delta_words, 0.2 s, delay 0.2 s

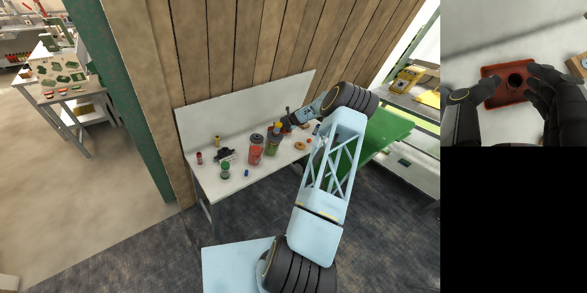R 462 789 993, 1 75 66, 100 -5 5, 47, tips 0 -35 176, 30 32 178, 0 35 179, -30 32 178. Camera 876, 0 72 70, 100 0 0

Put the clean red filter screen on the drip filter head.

R up 12 near 4 open 9t500494500i500508500m500504499r500508500
